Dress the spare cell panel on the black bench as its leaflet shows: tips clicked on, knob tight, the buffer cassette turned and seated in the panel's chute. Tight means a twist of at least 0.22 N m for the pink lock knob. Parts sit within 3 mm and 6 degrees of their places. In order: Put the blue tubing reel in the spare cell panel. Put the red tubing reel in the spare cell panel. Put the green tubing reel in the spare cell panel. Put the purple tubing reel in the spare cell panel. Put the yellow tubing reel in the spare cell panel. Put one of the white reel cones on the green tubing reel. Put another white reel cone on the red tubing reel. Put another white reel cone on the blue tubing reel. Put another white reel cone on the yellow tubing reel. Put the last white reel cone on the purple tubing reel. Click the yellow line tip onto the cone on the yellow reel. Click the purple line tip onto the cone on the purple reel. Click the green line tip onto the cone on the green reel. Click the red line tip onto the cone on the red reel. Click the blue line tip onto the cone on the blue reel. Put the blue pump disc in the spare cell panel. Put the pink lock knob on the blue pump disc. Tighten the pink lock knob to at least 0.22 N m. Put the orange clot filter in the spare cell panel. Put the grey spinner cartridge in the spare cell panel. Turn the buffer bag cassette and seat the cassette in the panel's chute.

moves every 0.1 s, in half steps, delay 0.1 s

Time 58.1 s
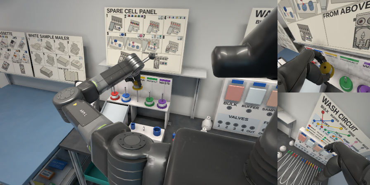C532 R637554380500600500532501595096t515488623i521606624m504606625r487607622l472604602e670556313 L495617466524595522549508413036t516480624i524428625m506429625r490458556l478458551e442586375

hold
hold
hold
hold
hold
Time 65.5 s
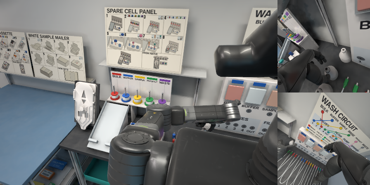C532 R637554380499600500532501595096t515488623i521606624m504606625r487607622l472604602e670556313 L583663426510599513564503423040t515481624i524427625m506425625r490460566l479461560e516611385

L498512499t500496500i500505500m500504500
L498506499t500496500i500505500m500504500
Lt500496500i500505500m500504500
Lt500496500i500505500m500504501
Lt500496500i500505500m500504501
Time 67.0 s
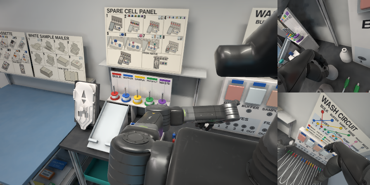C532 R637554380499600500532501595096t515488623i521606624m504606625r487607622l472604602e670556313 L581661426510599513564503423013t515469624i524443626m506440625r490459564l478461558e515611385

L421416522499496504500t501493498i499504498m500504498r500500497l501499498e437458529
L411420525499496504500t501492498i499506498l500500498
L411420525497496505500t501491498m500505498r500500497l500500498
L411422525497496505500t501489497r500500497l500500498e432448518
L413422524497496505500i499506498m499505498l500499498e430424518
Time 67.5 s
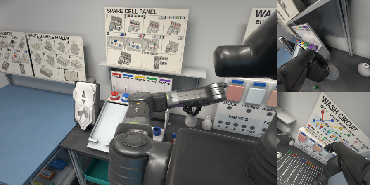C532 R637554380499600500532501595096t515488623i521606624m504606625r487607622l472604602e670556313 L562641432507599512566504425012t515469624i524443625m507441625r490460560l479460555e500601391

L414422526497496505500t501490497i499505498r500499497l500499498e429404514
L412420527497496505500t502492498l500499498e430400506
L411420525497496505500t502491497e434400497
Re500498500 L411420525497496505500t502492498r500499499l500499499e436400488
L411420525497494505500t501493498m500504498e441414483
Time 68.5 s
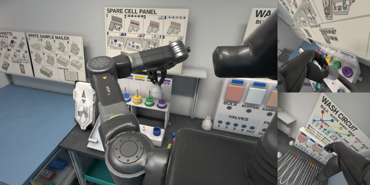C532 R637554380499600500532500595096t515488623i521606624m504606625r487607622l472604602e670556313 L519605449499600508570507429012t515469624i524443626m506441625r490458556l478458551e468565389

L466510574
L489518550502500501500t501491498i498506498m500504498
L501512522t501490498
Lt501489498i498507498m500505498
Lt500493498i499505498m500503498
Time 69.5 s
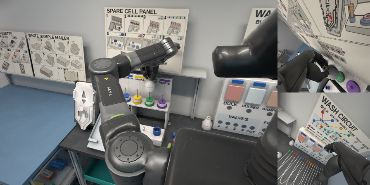C532 R637554380499600500532500595096t515488623i521606624m504606625r487607622l472604602e670556313 L512607462498600508570507429012t514469624i523443625m506441625r489458556l478458551e469567390

hold
hold
hold
L500520498499500502500e504500501
L500542500499500504500
L500560500
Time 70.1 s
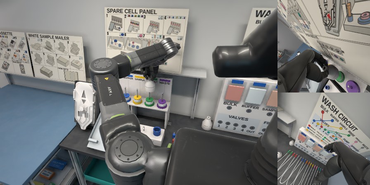C532 R637554380499600500532500595096t515488623i521606624m504606625r487607622l472604602e670556313 L512608462498600508570507429012t514469624i524443625m506441625r489458556l478458551e470567390

L500564498
L497556497
L498538499500500500500
L500526498
L501520498
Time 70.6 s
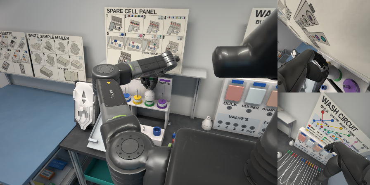C532 R637554380499600500532501595096t515488623i521606624m504606625r487607622l472604602e670556313 L512622462496600508570508429012t514469624i524443625m506441625r489458556l478458551e470573390

L501522498
L500522498
L500522498
L499520496
L499512496
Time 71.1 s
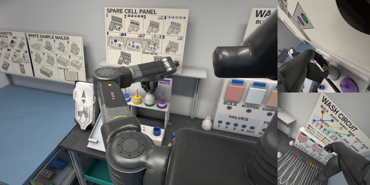C532 R637554380499600500532500595096t515488623i521606624m504606625r487607622l472604602e670556313 L512628462496600508570508429012t514469624i524443625m506441625r489458556l478458551e470576391

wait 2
Lt501496499i500502499m500502499
L500498498t500501500i500501500m500501500
L500496498i500499500m500499500
L500492498t500502500i500498500m500498500
L500480498t500502500i500498500m500497500
L496466493t500503500i500497500m500497500e493480497
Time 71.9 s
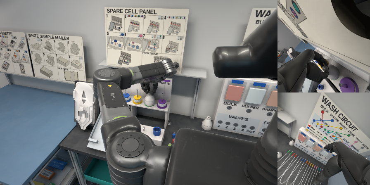C532 R637554380499600500532501595096t515488623i521606624m504606625r487607622l472604602e670556313 L512630462496600507570508429015t514471624i524441625m506440625r489458556l478458551e470576391

L486452468500502500500t500508500i500489500m500491500r500500503l501502502e473474490
L484452440500504500500t501513500i500484500m500486500r500501504l501502503e452476480
L506476421501508498500i500485500m500487500r501503504l501502506e457492483
L537510409499514496500t500506500r500501505e475506489
L557528411499518496500e493508497
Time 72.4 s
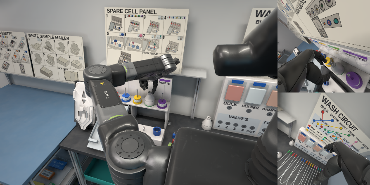C532 R637554380499600500532501595096t515488623i521606624m504606625r487607622l472604602e670556313 L511621452497600508568508427041t515482624i524426625m506426625r490459560l479460555e463572388

L564538411499518496500r500500504l500500502
L564534411499518496500r500500502l500500502
L563534409499518494500r500500502
L561534410499520494500
L563536409499520496500r500500501e527518512
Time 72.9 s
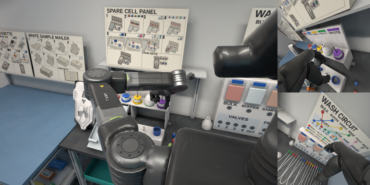C532 R637554380499600500532501595096t515488623i521606624m504606625r487607622l472604602e670556313 L527630431502600509557506418046t515484624i524423625m506423625r490459565l478461559e463576388

L564534411499518496500e540516515
L564534411501518496500e547518516
L562534412501518496500e549524515
L560532412499518494500e557524514
L560534412499518494500
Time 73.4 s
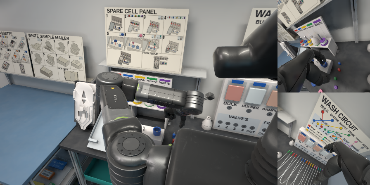C532 R637554380499600500532501595096t515488623i521606624m504606625r487607622l472604602e670556313 L543639408507599509543505410046t515484624i524423625m506423625r490459566l478461559e473581392

L561536410499518496500
L561534410501520496500
L560534412501520496500
L560536414499518496500e582536498
L557538419499516496500e581534494
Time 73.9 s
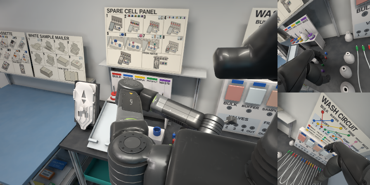C532 R637554380499600500532500595096t515488623i521606624m504606625r487607622l472604602e670556313 L558648387512599507527504404046t515484624i524423625m506423625r490459566l478461559e491590394

L541544439499512496500
L522548464499508496500
L507534484500504498500
hold
hold
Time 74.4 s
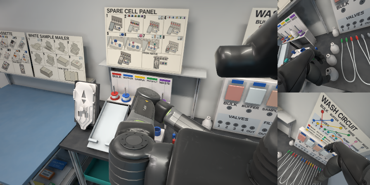C532 R637554380499600500532501595096t515488623i521606624m504606625r487607622l472604602e670556313 L568658374515599506519503402046t515484624i524423625m506423625r490459566l478461559e504598392

hold
hold
hold
hold
L496498499
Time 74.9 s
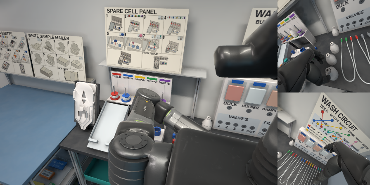C532 R637554380499600500532501595096t515488623i521606624m504606625r487607622l472604602e670556313 L568658374515599505518503402046t515484624i524423625m506423625r490459566l478461559e504598392

hold
L496498499
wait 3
L496506499t500495500i500505500m500505500
L496514499
L496524499502500500500t500495500i500505500m500505500
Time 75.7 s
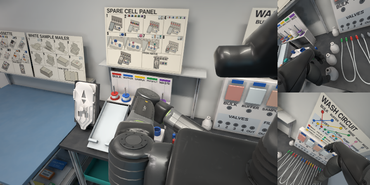C532 R637554380499600500532501595096t515488623i521606624m504606625r487607622l472604602e670556313 L568659374515599505518503402045t515483624i524424625m506424625r490459566l478461559e503598392

L498526499t500496500i500505500m500505500
L497526497t500496500i500505500m500505500
L498520499t500496500i500505500m500505500e501508498
L498514499t500496500i500505500m500505500e502498501
L498506499t500496500i500505500m500505500e502500500
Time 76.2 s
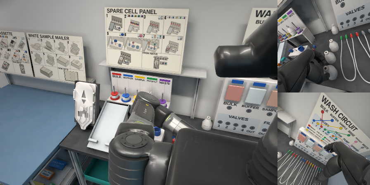C532 R637554380499600500532501595096t515488623i521606624m504606625r487607622l472604602e670556313 L567665374515599506518503402029t515476624i524432625m506432625r490459566l478461559e503602391

L498500499t500496500i500505500m500505500
Lt500495500i500506500m500505500
Lt500495500i500506500m500505500
Lt500495500i500506500m500505500
Lt500498500i500506500m500501500
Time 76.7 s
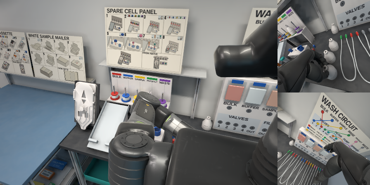C532 R637554380499600500532501595096t515488623i521606624m504606625r487607622l472604602e670556313 L567666374515599506518503402015t515470624i524440626m506440625r490459566l478461559e504602391

Lt500497499i499502499m500501499
L498500499t501492498i499503498m500503498r500500499l500500499
Lt501488497i498504498m500505498r500500497l501500497
Lt501491498i499503499m500504499
Lr500500497
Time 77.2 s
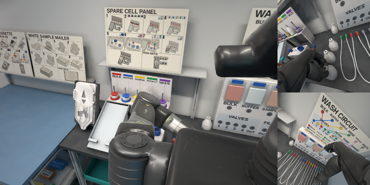C532 R637554380499600500532501595096t515488623i521606624m504606625r487607622l472604602e670556313 L567666374515599506518503402013t515470625i524443625m506440625r490459565l478461558e504602391

L498494499t501490497i499505498m500505498r500500497l501500498
L494468501t501488497l501500498
L489436507500498500500m500506497r500500497l500500498
L478412519500496500500t501489497i499506498l500500498e473444517
L466400530500494500500r500499497l500500498e461416519
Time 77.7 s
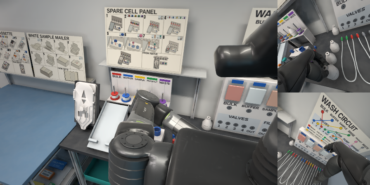C532 R637554380499600500532501595096t515488623i521606624m504606625r487607622l472604602e670556313 L567660374515599506519503402012t515468624i524442625m506441625r490460560l479461555e502599392

L458396539500494502500e457386516
L454396539499494502500r500499498l500499498e448372508
L452396542499492502500e438370498
L452398542498492500500e431392485
L449400547500492502500r499499499l500499499
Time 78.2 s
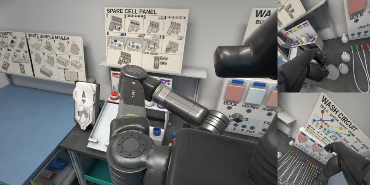C532 R637554380499600500532501595096t515488623i521606624m504606625r487607622l472604602e670556313 L557636384514599507524503403012t515468624i524442625m506441625r490459557l479460552e491573394

L444410550499492502500
L435418558499490502500
L429432566500488502500
L421448574501486504500e412486465
L417462577501486504500e418496464
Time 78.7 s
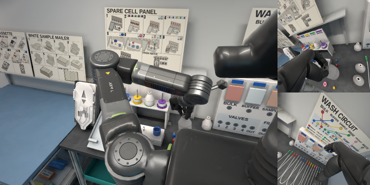C532 R637554380499600500532500595096t515488623i521606624m504606625r487607622l472604602e670556313 L541613399511599507533503406012t515468624i524442625m506441625r490458556l478459551e464559386

L413476578500486502500e419506461
L413486578500486502500
L412490580501486504500
L414490579501486504500
L414492579501486504500
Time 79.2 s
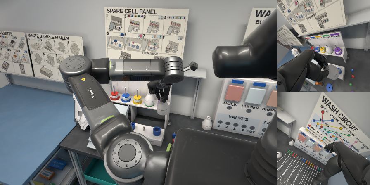C532 R637554380499600500532501595096t515488623i521606624m504606625r487607622l472604602e670556313 L521609418508599508543503410012t515468624i524442625m506441625r490458556l478459551e450561379

L414492579501486504500e466508475
L412492580501486504500
L415490577502486501500
L414490579500486502500
L414490579501484504500
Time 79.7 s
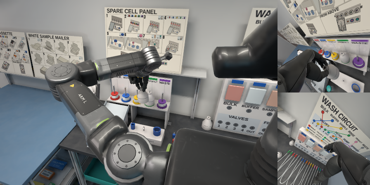C532 R637554380499600500532500595096t515488623i521606624m504606625r487607622l472604602e670556313 L499607438505600508553504415012t515468624i524442625m506441625r490458556l478459551e441564373

L414490579501486504500
L416492579503486503500
L416490579503486503500
L416490579503486503500
L416488579501486504500e527494520
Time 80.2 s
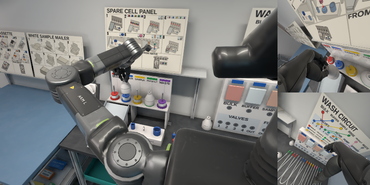C532 R637554380499600500532500595096t515488623i521606624m504606625r487607622l472604602e670556313 L477606459501600508563505423012t515468624i524442625m506441625r490458556l478459551e442566374

L421492578501486504500e540492530
L446502570503490503500e545496533
L476516555502494501500
L495512532
hold
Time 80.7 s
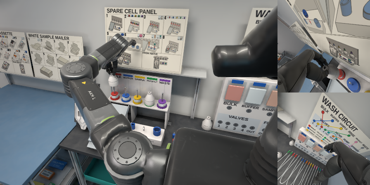C532 R637554380500600500532500595096t515488623i521606624m504606625r487607622l472604602e670556313 L461606477499600508570506429012t515468624i524442625m506441625r490458556l478459551e451566381

L504496499
Lm500504498r500499499l500499500
hold
hold
hold
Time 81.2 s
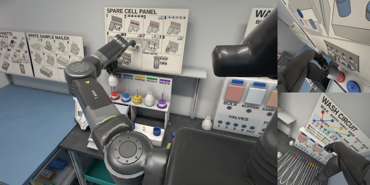C532 R637554380499600500532500595096t515488623i521606624m504606625r487607622l472604602e670556313 L461607479499600508570507429012t515468624i524442625m506441625r490457556l478458551e452566382

L505498497
hold
hold
hold
L501512498499500504500
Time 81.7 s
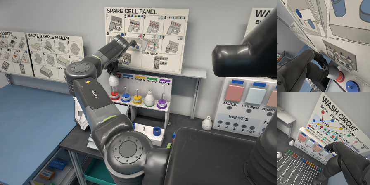C532 R637554380499600500532501595096t515488623i521606624m504606625r487607622l472604602e670556313 L461607479499600508570507429012t515468624i524442625m506441625r490457556l478458551e452566382

L501530498498500509500
L503554497498500509500
L503564497
L501558498
L500542498t502489497
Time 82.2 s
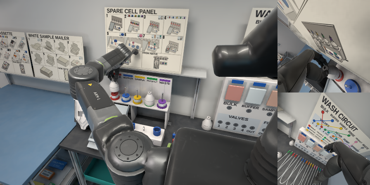C532 R637554380499600500532501595096t515488623i521606624m504606625r487607622l472604602e670556313 L461619479494600507570509429012t515468624i524442625m506441625r490457556l478458551e453570383

L499526496
L501520496
L501520498
L501524498
L501522498
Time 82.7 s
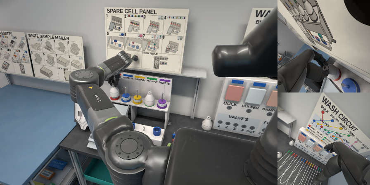C532 R637554380499600500532500595096t515488623i521606624m504606625r487607622l472604602e670556313 L461626479494600507570509429012t515468624i524442625m506441625r490457556l478458551e453574383

L501520498
L501512498
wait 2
L501496498t501495498i499503499m500502499
Lt500501500i500501500m500501500
Re500500500 L501494498i500499500m500499500e504490501
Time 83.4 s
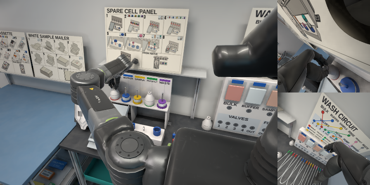C532 R637554380499600500532501595096t515488623i521606624m504606625r487607622l472604602e670556313 L461630479494600507570509429013t515469624i524441626m506440625r490457556l478458551e453575383

L501490498t500502500i500498500m500498500e502490501
L501476496t500502500i500498500m500497500
L498462490t500503500i500497500m500497500
L492450467t500507500i500490500m500492500r500501504l501502502
L494452440500502500500t500512500i500485500m500487500l500501503
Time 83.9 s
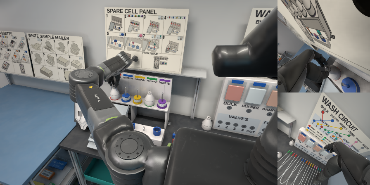C532 R637554380499600500532501595096t515488623i521606624m504606625r487607622l472604602e670556313 L461625478494600507570509429019t515472624i524438626m507437625r490457556l478458551e452573383

L526476426500504498500t500511500i500486500m500487500r500502507l501502506
L565504425499508496500l500501503
L589522432499510496500r500500504e488502491
L595526433499510496500r500500502l500500502e495498495
L595526433499508496500r500500502
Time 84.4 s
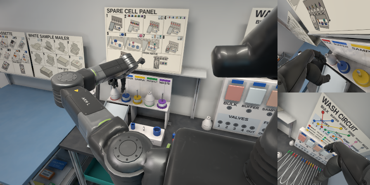C532 R637554380499600500532501595096t515488623i521606624m504606625r487607622l472604602e670556313 L475624460497600508566508425046t514484624i524423626m507423625r490459564l478460556e442571375

L593528431499510496500
L593526431499510496500r500500502l501500502
L591526432499510496500
L593526433501510494500e525502519
L591526434501510494500r500501500
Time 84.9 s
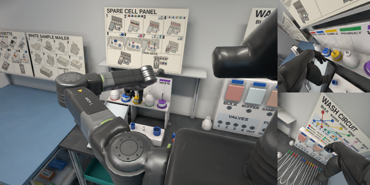C532 R637554380499600500532500595096t515488623i521606624m504606625r487607622l472604602e670556313 L496631445500600509560507420046t514484624i524423626m507423625r490459566l479460559e444573377

L593526433499510496500
L591526434499508496500
L589524434499508496500e550508531
L589524432501510496500e554506531
L589524432501510496500e561510531
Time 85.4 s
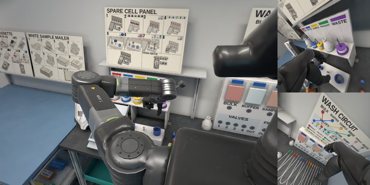C532 R637554380499600500532501595096t515488623i521606624m504606625r487607622l472604602e670556313 L519637429504599509554505416046t514484624i524423626m507423625r490460566l479460559e454575384

L589526432499510496500e569516531
L589524434499510496500e575518530
L589524434501510496500e578520527
L589524434501508496500e588522525
L591524434501508496500
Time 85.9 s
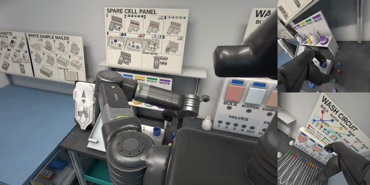C532 R637554380499600500532501595096t515488623i521606624m504606625r487607622l472604602e670556313 L542644412508599509547504412046t514484624i524423626m507423625r490460566l479460559e471579391

L589528432499510496500
L589524434501510496500
L588526435501510496500e595526503
L584528437501508496500
L561538453500506498500
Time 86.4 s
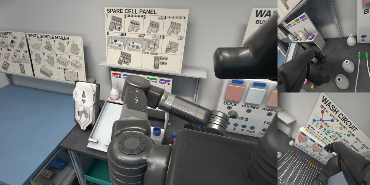C532 R637554380499600500532501595096t515488623i521606624m504606625r487607622l472604602e670556313 L565651396512599509540504408046t514484624i524423626m507423625r490460566l479460559e495586394

L536546471500504498500
L512534489
hold
hold
hold
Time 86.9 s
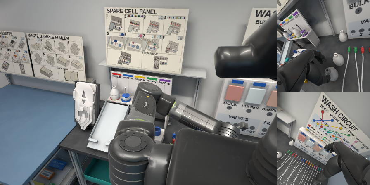C532 R637554380499600500532501595096t515488623i521606624m504606625r487607622l472604602e670556313 L572658391513599509538503408046t514484624i524423626m507423625r490460566l479460559e505592393

hold
L500498498
L498498499
L495498497
L493498497
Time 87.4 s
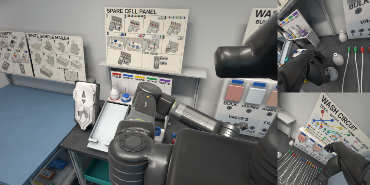C532 R637554380499600500532501595096t515488623i521606624m504606625r487607622l472604602e670556313 L572658391514599509538503407046t514484624i524423626m507423625r490460566l479460559e505592393

hold
hold
hold
L498508500t501497500i500504500m500503500
L496516501t501495500i500506500m500505500
L496524499i500506500
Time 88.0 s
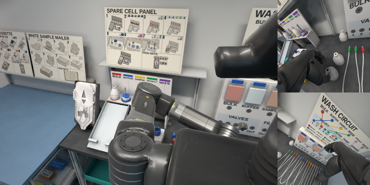C532 R637554380499600500532501595096t515488623i521606624m504606625r487607622l472604602e670556313 L571659391513599509538503407043t515483624i524425626m507424625r490460566l479460559e505593393

L496526499t500495500i500506500m500505500e503510497
L498526499t500496500i500506500m500505500
L498520500t500496500i500506500m500505500
L498514499t500496500i500506500m500505500
L498506499t500496500i500506500m500505500
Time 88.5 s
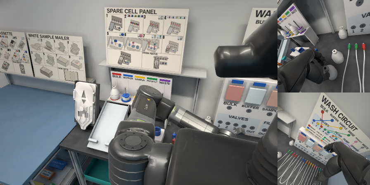C532 R637554380499600500532501595096t515488623i521606624m504606625r487607622l472604602e670556313 L571666391514599509538503407028t515476624i524434626m507432625r490460566l479460559e505596392

L498502499t500496500i500507500m500505500
Lt500495500i500507500m500505500
Lt500495500i500507500m500505500
Lt499495500i499507499m500505500
Lt499500500i499502499m500505500
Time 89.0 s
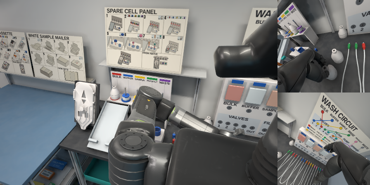C532 R637554380499600500532501595096t515488623i521606624m504606625r487607622l472604602e670556313 L571667391514599509538503407015t515471625i525443626m507439625r490460566l479460559e505596392

Lt500496499i499504499m500501499
Lt501490497i499505498m500502498r500499498l500500499
Lt502485496i499507498m499504498r500500497l500500497
Lm499505498l501500497
Lr500500497
L496494499t502488497r500500497l501499498
